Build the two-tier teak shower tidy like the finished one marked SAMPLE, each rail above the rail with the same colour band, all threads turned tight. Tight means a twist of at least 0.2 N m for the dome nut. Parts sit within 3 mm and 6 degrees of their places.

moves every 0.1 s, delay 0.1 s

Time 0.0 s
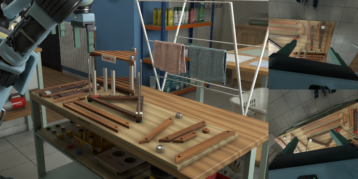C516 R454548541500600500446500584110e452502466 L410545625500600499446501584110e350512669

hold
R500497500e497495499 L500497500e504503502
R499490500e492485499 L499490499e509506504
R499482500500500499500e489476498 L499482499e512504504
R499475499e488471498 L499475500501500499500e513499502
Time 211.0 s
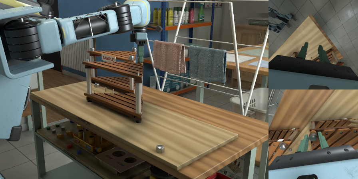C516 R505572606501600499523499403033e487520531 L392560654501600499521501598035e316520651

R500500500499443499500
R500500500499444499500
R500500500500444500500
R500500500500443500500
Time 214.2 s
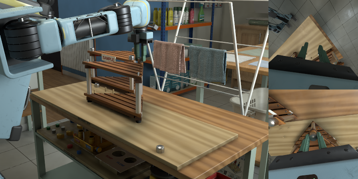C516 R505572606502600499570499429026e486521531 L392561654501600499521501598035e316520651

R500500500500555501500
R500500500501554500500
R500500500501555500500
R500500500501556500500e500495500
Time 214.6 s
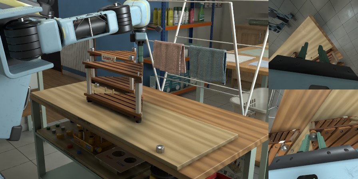C516 R505572606501600499495499400026e486520531 L392561654501600499521501598035e316520651

R500500500501555500500
R500500500501555500500
R500500500501555501500
R500500500501554501500
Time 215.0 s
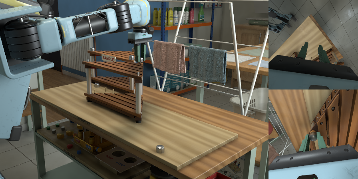C516 R505572606501600499423500436026e486519531 L392561654501600499521501598035e316519651

R500500500500553500500
R500500500500536500500
R499500500500514500500
R499500500500503500500
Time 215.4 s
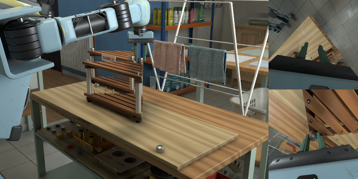C516 R505572606501600499400501493026e486519531 L392561654501600499521501598035e316519651

hold
R500500500500498500510
R500500500500481500508
R500500500500459500500
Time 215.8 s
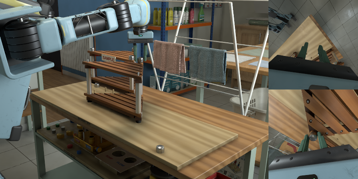C516 R505572606501600499401501490036e486519531 L392561654501600499521501598035e316520651

R500500500500446500500
R500500500499444500500
R500500500499444499500
R500500500500444499500
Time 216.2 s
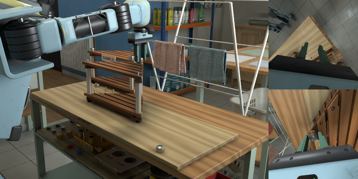C516 R505572606501600499438500422034e486519532 L392561654501600499521501598035e316520651

R501501500500444500500
R500501500500443500500
R499500500500444500500
R500499500499444500500
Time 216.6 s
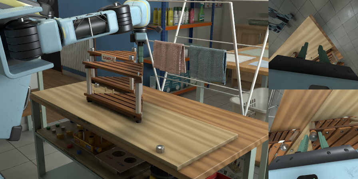C516 R505573606501600500518499402034e486520531 L392561654501600499521501598035e316520651

R500500500499444499500
R500500500500444499500
R501500500500443500500
R500500500500444500500
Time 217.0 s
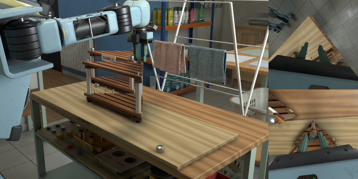C516 R505572606501600499586498449034e486521531 L392561654501600499521501598035e316520651

R500500500500444500500
R500500500499443500500
R500500500499444500500
R500500500500444500500
